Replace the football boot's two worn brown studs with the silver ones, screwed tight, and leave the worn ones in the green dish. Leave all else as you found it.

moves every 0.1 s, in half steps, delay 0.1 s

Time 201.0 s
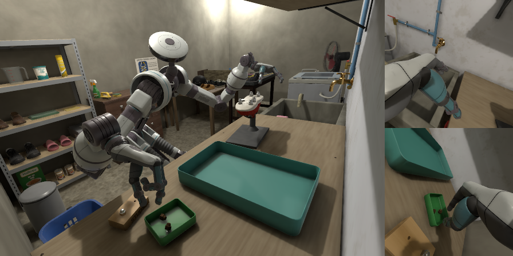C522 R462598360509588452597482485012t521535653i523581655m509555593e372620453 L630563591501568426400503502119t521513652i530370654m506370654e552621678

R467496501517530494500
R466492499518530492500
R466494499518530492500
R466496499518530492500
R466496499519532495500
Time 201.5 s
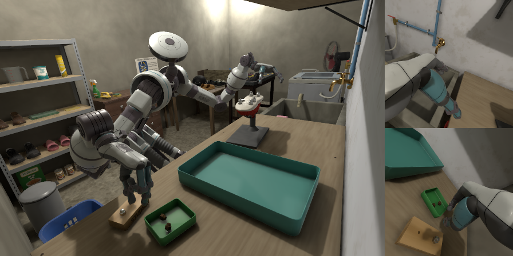C522 R452597361503594467586481453012t521535653i523581655m509555593e371621454 L630563591501568426400503502119t521513652i530370654m506370654e552621678

R465496500520532493500
R465494500518530492500
R464496498518530492500
R466496499519530495500
R466496499519530495500
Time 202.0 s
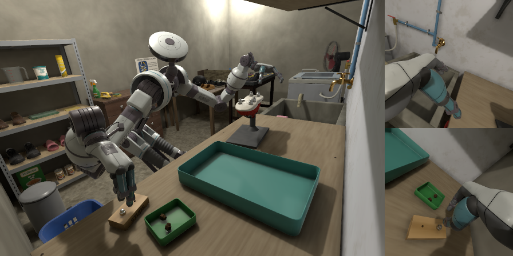C522 R443597361502598482570486430012t521535653i523581655m509555593e371621454 L630563591501568426400503502119t521513652i530370654m506370654e552621678

R468494500516528496500
R475496499512522495500
R482498499509516496500
R488500500505510499500
hold
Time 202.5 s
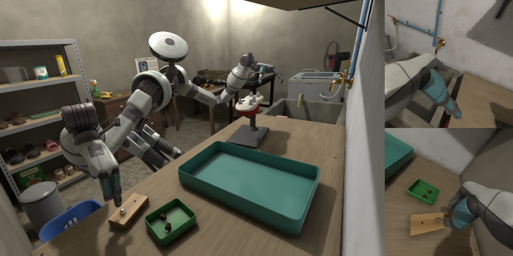C522 R437596362504600494554492416012t521535653i523581655m509555593e372620453 L630563591501568426400503502119t521513652i530370654m506370654e552621678

hold
R500500500500500500500
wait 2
R506528506
R511552509t500502500i500498500
R509560508
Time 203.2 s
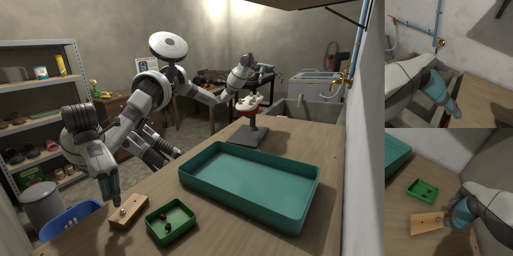C522 R437597362504600494553493416012t521535653i523581655m509555593e371620454 L630563591501568427400503502119t521513652i530370654m506370654e552621678

R507546504
R502526504
hold
hold
Rt500501500i500498500
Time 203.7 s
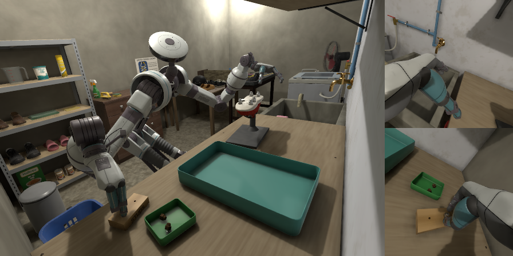C522 R438607364504600494553493416009t521537653i523579655m509555593e371625459 L630563591501568427400503502119t521513652i530370654m506370654e552621678

Rt500502499i501496499
R498502499t500505499i501493498m500500497
Rt500502500i501496500m500499500
Rt500502501i500497501m500500501
Rt500502501i500498501
Rt500504500i501495500
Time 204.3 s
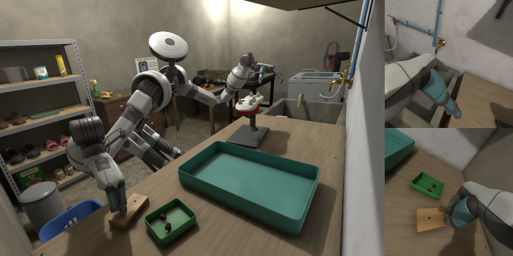C522 R438607363504600494553493416003t522540653i524573655m509554592e371626459 L630563591501568427400503502119t521513652i530370654m506370654e552621678

Rt500505500i500499500
Rt500505500
Rt500501500i500496499
Rt500504498i501491497m500500498
Rt500507497i502488496m500499496
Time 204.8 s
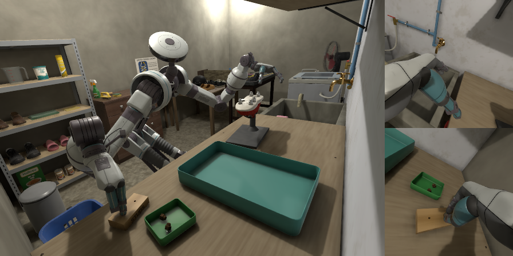C522 R438607363504600494553493416000t522544654i524572656m509555593e371626459 L630563591501568427400503502119t521513652i530370654m506370654e552621678

Ri502490497
Rm500500496
Rt501508498m500500496
R500498500m500500496
Rm500500496
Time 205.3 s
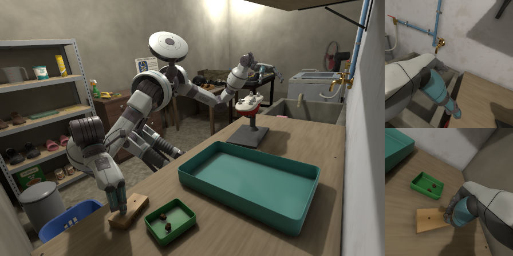C522 R438607363504600494553493416000t521544653i525570655m509554587e371626459 L630563591501568427400503502119t521513652i530370654m506370654e552621678

R500496500
R502496501m500500496
R502496501
Rm500500496
hold
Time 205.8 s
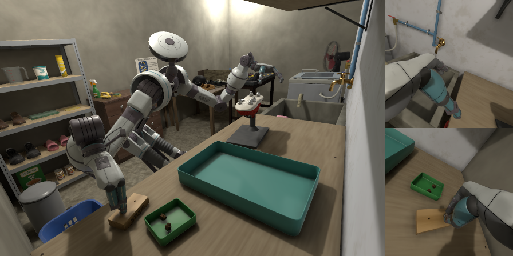C522 R438606364504600494553493416000t521544653i525569655m509554581e371625459 L630563591501568427400503502119t521513652i530370654m506370654e552621678

hold
R500496500m500502499
R500490500
R500476500500498500500
R502462504502496501500
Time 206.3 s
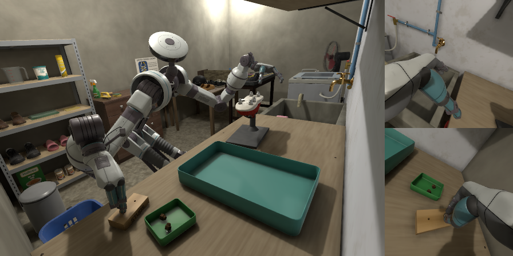C522 R438606363504600494553493416000t521544653i525569655m509556579e371625458 L630563591501568427400503502119t521513652i530370654m506370654e552621678

R514444515502494501500
R528432528500490500500
R546436548500488500500
R562448564500488500500
R570458574500486500500t502509498
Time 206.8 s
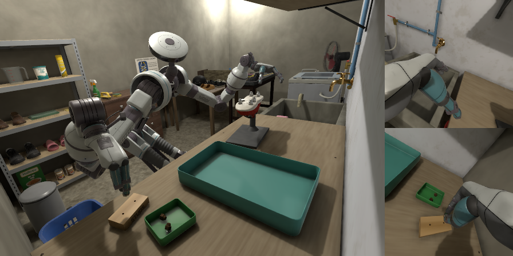C522 R444592369504600494559493420000t521544653i525569655m509556579e372619452 L630563591501568427400503502119t521513652i530370654m506370654e552621678

R571460576501486498500
R571460576503486499500e493460477
R574460576503486499500e490450473
R574462576503486499500e504456470
R572462575501486498500
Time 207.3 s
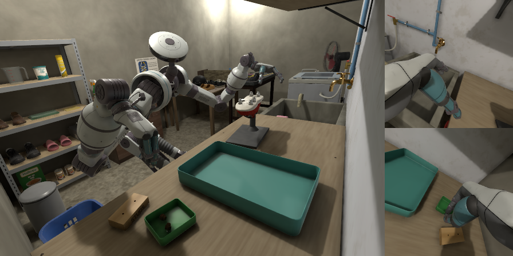C522 R462581388504600495568493427000t522544653i525570655m509556579e373611446 L630563590501568427400503502119t521513652i530370654m506370654e552620678

R574462576501486498500
R572462575501486498500
R571462576503486499500
R571460576502486501500
R574460576500486500500
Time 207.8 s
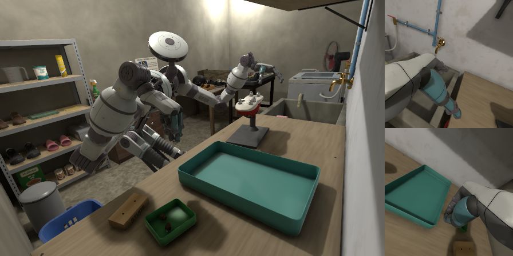C522 R480571408505600495576493436000t522544653i525570655m509556579e380601436 L630563591501568427400503502119t521513652i530370654m506370654e552620678

R574460576501488498500
R572462575501488498500
R571460576501486498500
R573462577503486499500
R574460576503486499500
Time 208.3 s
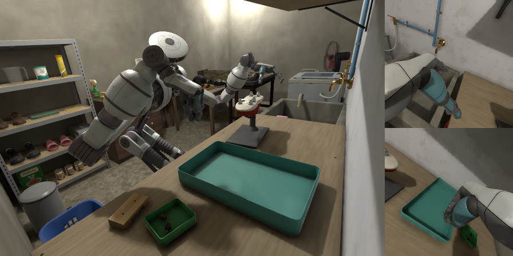C522 R501560429505600496584493446000t522544653i525570655m509556579e393580423 L630563591501568427400503502119t521513652i530370654m506370654e552620678

R574462576501486498500
R573464577501486498500
R573468577501486498500
R573470577501486498500
R575476578501486498500
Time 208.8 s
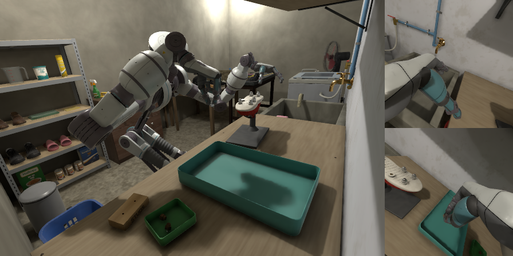C522 R517552447505600496589494455000t522544653i525570655m509556579e404560417 L630563591501568427400503502119t521513652i530370654m506370654e552620678

R576482579502486497500
R578490580502486497500
R578494580503486499500
R578500580503486499500e572416507
R578504580501486498500
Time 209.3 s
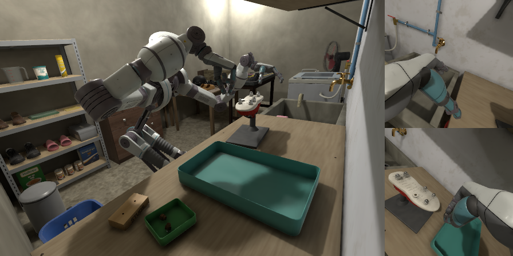C522 R538548470505600498594494467000t522544653i525570655m509556579e423529416 L630563591501568427400503502119t521513652i530370654m506370654e552620678

R576510577502486497500
R571508572502488497500t502509497i500492498
R558508559501490498500
R542506543501492498500
R524504523
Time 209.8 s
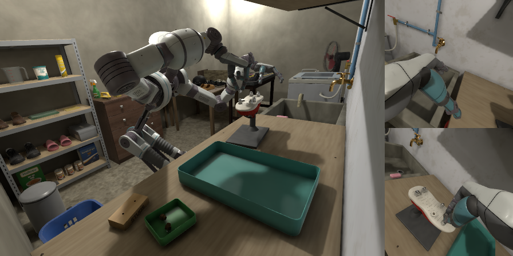C522 R555550487505600498597494476000t522545653i524570656m509556579e438515420 L630563591501568427400503502119t521513652i530370654m506370654e552620678

R509502508
hold
R502498501
R502498501
hold
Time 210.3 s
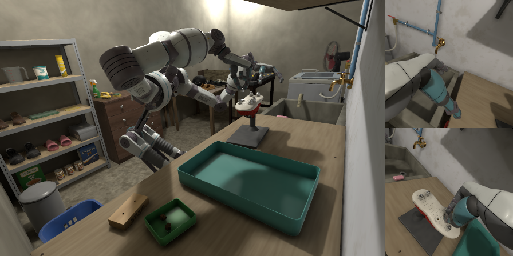C522 R558550490506600499597494478000t522545653i524570656m509556579e441513421 L630563591501568427400503502119t521513652i530370654m506370654e552620678

hold
hold
R500520507e506510497
R503540515
R503546515
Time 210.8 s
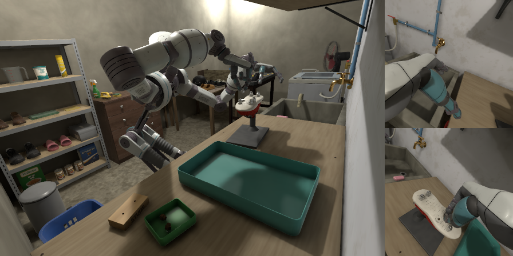C522 R558553491507600499597493478000t522545653i524570656m509556579e442513421 L630563591501568427400503502119t521513652i530370654m506370654e552620678

R502534508
R499520502
R500508500
R500502500
Rt500508498i501491497
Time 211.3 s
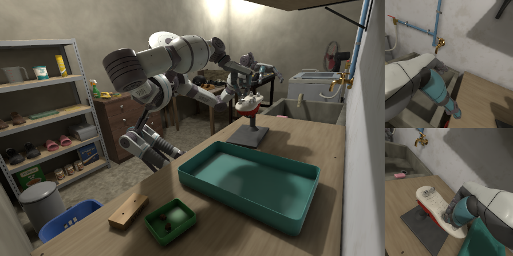C522 R558559492507600499597493478000t522545653i524570656m509556579e443515421 L630563591501568427400503502119t521513652i530370654m506370654e552621678

hold
hold
hold
hold
R500502500
hold
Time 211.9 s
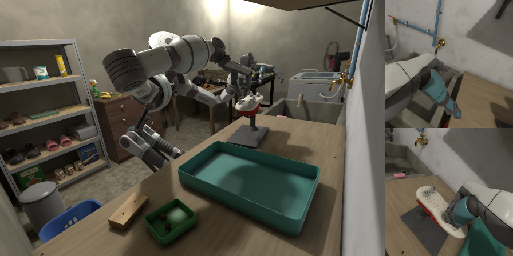C522 R558559492507600499597493478000t522544653i524569655m509556579e443515421 L630563591501568427400503502119t521513652i530370654m506370654e552621678

R500504500
hold
R500504500
hold
R500500500
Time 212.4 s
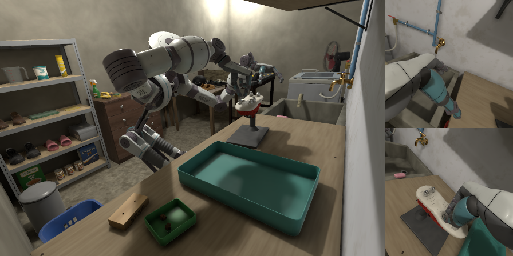C522 R558560492507600499597493478000t522544653i524570655m509556579e443515421 L630563591501568427400503502119t521513652i530370654m506370654e552621678

hold
hold
hold
hold
hold
R498502499
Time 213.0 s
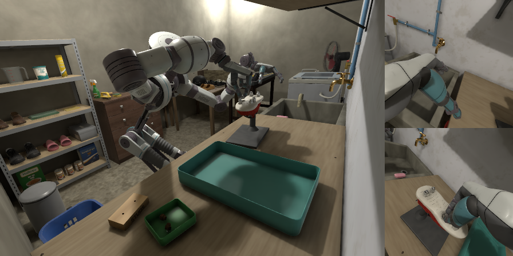C522 R558560492507600499597493478000t522544653i524570655m509556579e443515421 L630563591501568427400503502119t521513652i530370654m506370654e552621678

R498504499
R500504500
R503504499
R505504499
hold
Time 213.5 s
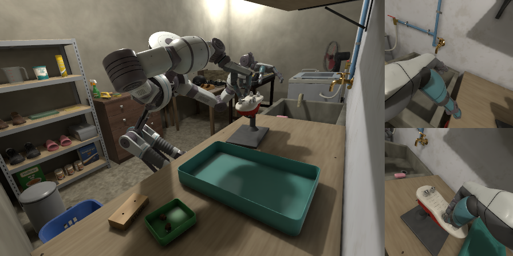C522 R558560492507600499597493478000t522544653i524570655m509556579e443515421 L630563591501568427400503502119t521513652i530370654m506370654e552621678

R503500499
R503498499
R503494499
hold
R503498499
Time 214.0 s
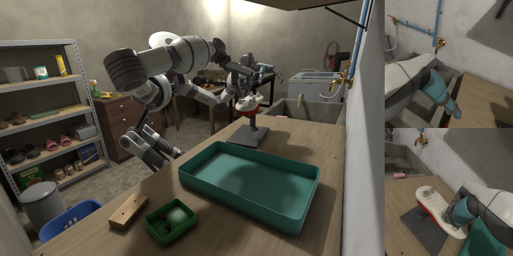C522 R559559492506600499597493478000t521544653i524569655m509556579e444515421 L630563591501568427400503502119t521513652i530370654m506370654e552621678

hold
hold
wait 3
R498500499
R497502498
hold
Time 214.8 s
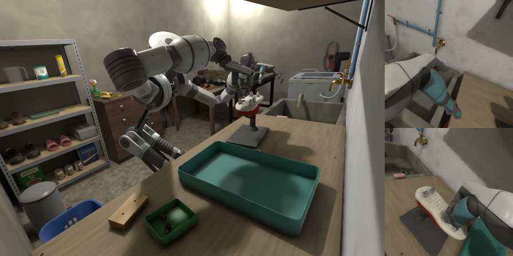C522 R559559492507600499597493478000t521544653i524569655m509556579e444515421 L630563591501568427400503502119t521513652i530370654m506370654e552621678

R498502499
R500504500
hold
R500500500
hold
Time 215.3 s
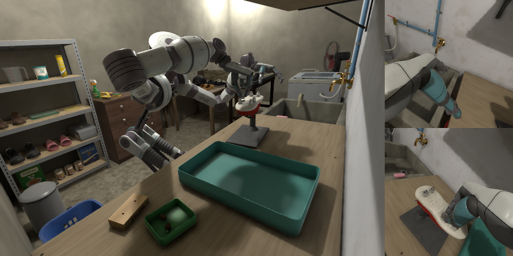C522 R559560492507600499597493478000t521544653i524569655m509556579e443515421 L630563591501568427400503502119t521513652i530370654m506370654e552621678

hold
hold
hold
hold
R500502500
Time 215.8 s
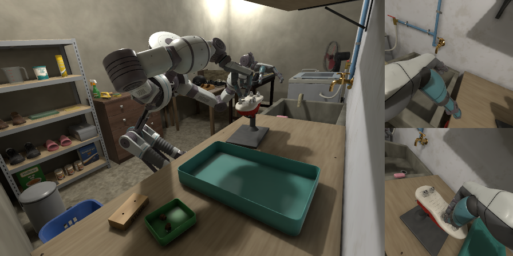C522 R559560492507600499597493478000t521544653i524569655m509556579e443515421 L630563591501568427400503502119t521513652i530370654m506370654e552621678

R500504500
hold
R497502501
Rt502510497
R496502500t502507498i501494499
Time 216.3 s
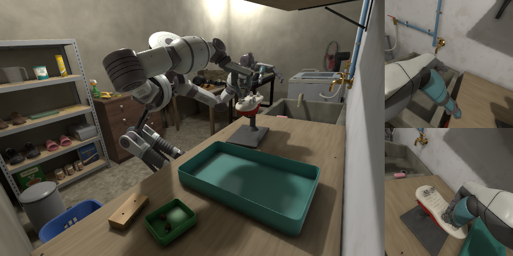C522 R559560492507600499597493478000t521544653i524569655m509556579e443515421 L630563591501568426400503502119t521513652i530370654m506370654e552621678

Ri501495499m500499501
R496500500t501504499m500499503
R496500500t501504499i501493498
R497498501t501505499i501492497
R496498500i501490497
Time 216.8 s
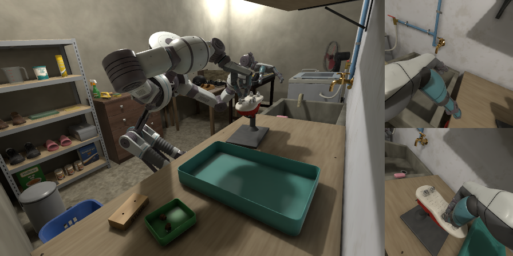C522 R558560492507600499597493478000t522547653i524570656m509555582e443515420 L630563591501568427400503502119t521513652i530370654m506370654e552621678

R495498501i501491497m500500499
Rt500503499m500499500
Rm500500501
Rt499503499i501492498
Rm500501500
R500500500500500500500t500504499i502491497m500500498
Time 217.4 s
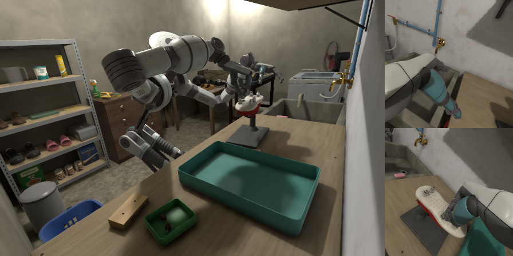C522 R558559492507600499597493478000t522550652i525567655m509555582e442515421 L630563591501568427400503502119t521513652i530370654m506370654e552621678

Rt500504499m500500497
hold
hold
R500500500
Rm500501499
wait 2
R500500500
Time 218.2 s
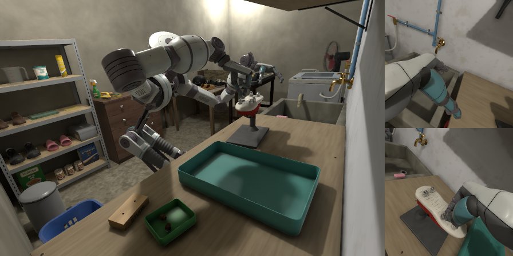C522 R558559492507600499597493478000t522550652i526566655m509556578e443515421 L630563591501568427400503502119t521513652i530370654m506370654e552621678

hold
Ri501493498
Rt500503498
hold
Rt500502499i501495498m500499501
Rt500496500i500503500m500498506
Rt499489501i498512501m500499510
Rt499486501i498516501m500499513
Ri498513500m500501508
Rt500495501i499506500m500500505
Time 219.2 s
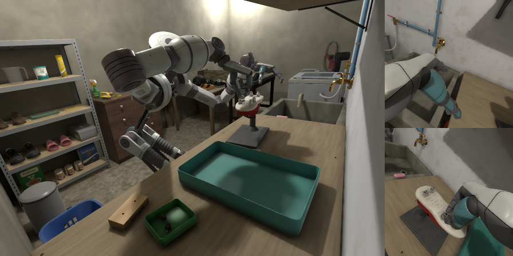C522 R558559492507600499597493478004t521540652i524575655m509554588e443515421 L630563591501568427400503502119t521513652i530370654m506370654e552621678

Rm500500501
hold
R500502500t500501500
R502506501501500505500i500499500
R503512502501500510500
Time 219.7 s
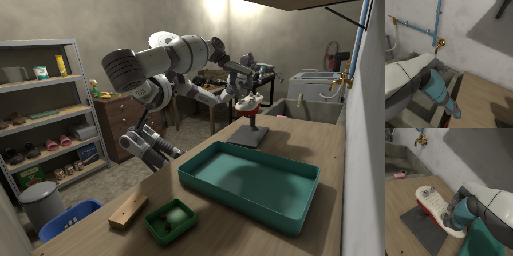C522 R558559492507600499597493478012t521535653i523581655m509554593e443515421 L630563591501568427400503502119t521513652i530370654m506370654e552621678

R506516501501500510500
R506516501502488508500
R504510500501466503500
R501504498500446500500
R499502497500430500500
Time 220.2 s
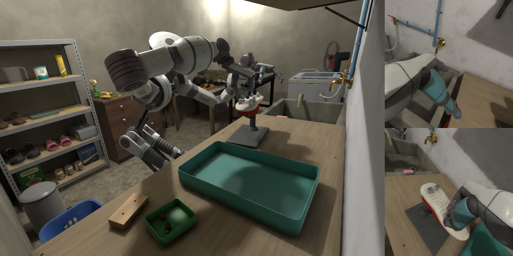C522 R559562492500600500600500493011t521536653i523581655m509554593e444515421 L630563591501568426400503502119t521513652i530370654m506370654e552621678

R501502498500420500500e487542486
R503504499500416500500
R503504499502418501500
R502502501502424501500t500502500i500497500
R502502501503446499500t500505500i500494500
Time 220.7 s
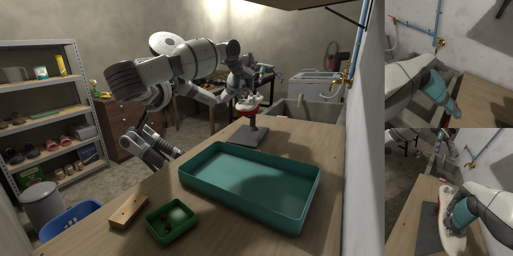C522 R559563492500600500581501559011t521536653i523580655m509554593e443523418 L630563591501568427400503502119t521513652i530370654m506370654e552621678

R500502500500470500500i500494500
Rt500505500i500495500
R500500500500498500500t501500500
Rt500503499i501494498m500500499
Rt501506498i502491497m500499496
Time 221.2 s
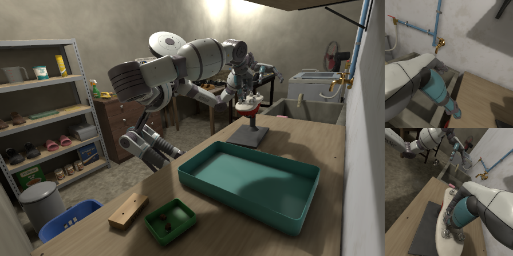C522 R559563492500600500568500574004t521540653i524575656m509554593e446524418 L630563591501568427400503502119t521513652i530370654m506370654e552621678

Rt501507498i502491497
Rt500507498i501490497m500500496
R498498499500514500500m500500496e492504498
R498498499500536500500m500500496
R498496499500558500500t501507498m500500496
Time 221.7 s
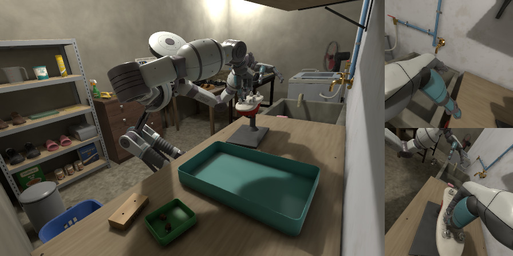C522 R559563492500600500573500569002t521542653i524574655m509554587e446524418 L630563591501568427400503502119t521513652i530370654m506370654e552621678

R498496499500572500500e478488501
R497498501501578498500m500500496
R497498501501582498500
R499498502500582500500m500500496
R499498502500584500500e530450520
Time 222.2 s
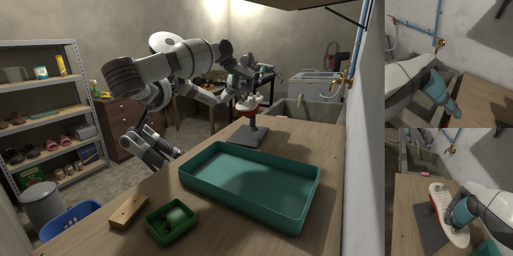C522 R559564492500600501600500510002t521542653i524574655m509554581e441521419 L630563590501568427400503502119t521513652i530370654m506370654e552621678

R499498502498588499500m500501498
R499498502498594499500
R498498503497600501500e578408553
R500498504499606502500
R501500503499610502500
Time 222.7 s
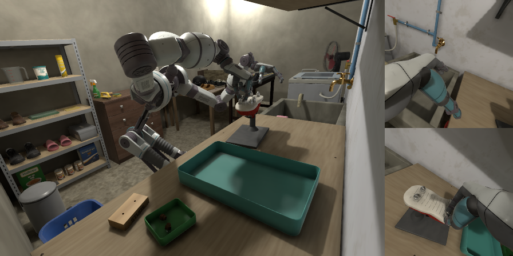C522 R558563492501600502568501427003t520541653i524573655m509555579e458500430 L630563591501568427400503502119t521513652i530370654m506370654e552620678

R501500503498614503500e606418585
R501500503498618503500
R502500504498618503500
R501500503498600503500t502505499i501496499e575466562
R501500503498562503500t501500500i500499500
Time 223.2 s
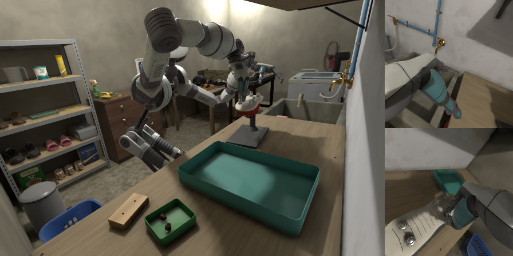C522 R558563492501600501483501401003t519541653i524573655m509555579e476485445 L630563591501568427400503502119t521513652i530370654m506370654e552621678

R502500501499516502500t501499500i500501500
R502500501499476502500t501499500
R500500500499442502500t501499500e469516470
R498500499499412502500t500498500i500501500
R499500497500392500500t500496500i500503499
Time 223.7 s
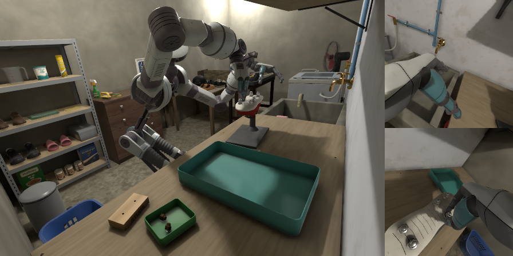C522 R558563493500600500494500400005t520539653i524575655m509555579e479485447 L630563591501568426400503502119t521513652i530370654m506370654e552620678

R498498499501384498500t500497500i499504499e406566419
R498498499501386498500t500499500
R499500497499390497500t501500500m500501504
R501500498501394498500m500499505e408594432
R501500498501400498500m500499506
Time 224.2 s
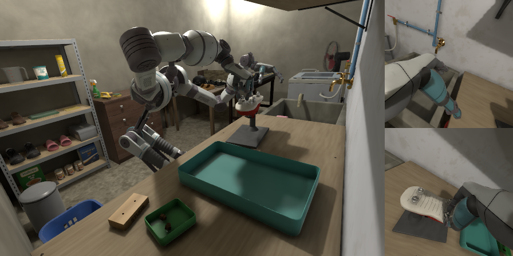C522 R558563492499600499585500448010t520537653i523580655m509555582e453505426 L630563591501568426400503502119t521513652i530370654m506370654e552621678

R501500498503406499500m500497507
R501500498504410498500
R501500498504414498500m500499504e461564475
R501500498503418499500m500500503
R503500499502418501500m500501502
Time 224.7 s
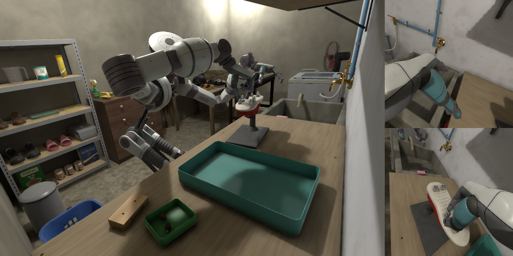C522 R558563492500600499597500524009t521537653i523580655m509552590e442521419 L630563591501568427400503502119t521513652i530370654m506370654e552621678

R502500501502418501500m500501502e513526494
R502502501502418501500
R502502501503416502500m499501502
R502500501503412502500
R503500502502426501500t500502500i500498500m500501501e556502507
